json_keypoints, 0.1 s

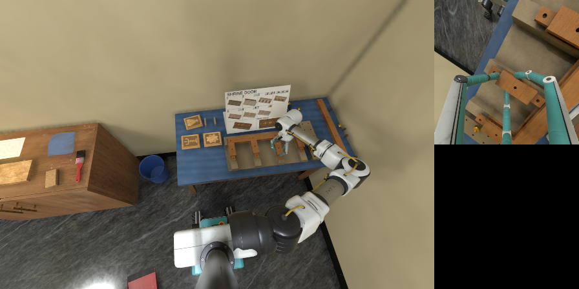R 453 -473 65, -24 0 -97, 97 0 -24, 38, tips 0 -24 198, 22 14 199, -22 13 199. Base. Camera 40 -20 1156, 43 -5 -90, -13 -99 -1
{"arm": {"points": [480.9, -472.1, 181.3, 424.6, -472.4, 71.5, 480.6, -472.6, 57.9], "thumb": [0.0, -23.9, 198.3], "index": [21.6, 13.5, 198.9], "middle": [-22.5, 13.5, 199.2]}, "base": [0.0, 0.0, 0.000]}

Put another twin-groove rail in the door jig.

{"arm": {"points": [487.2, -471.9, 181.8, 438.1, -472.2, 70.2, 479.6, -472.3, 60.1], "thumb": [0.0, -11.7, 195.2], "index": [-1.2, 3.7, 191.0], "middle": [0.7, 2.8, 191.3]}}
